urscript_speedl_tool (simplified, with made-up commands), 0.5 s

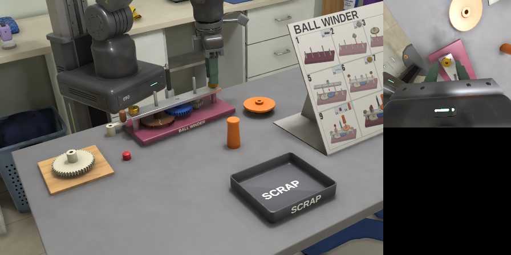R 24 445 1081, 1 100 0, 17 0 -99, 42. Camera 543, -3 48 87, 100 7 0

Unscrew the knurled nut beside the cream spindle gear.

speedl(in_tool([0.002, -0.001, 0.029, 0.01, -0.02, 0.00]), a=5)
rq_move(158)
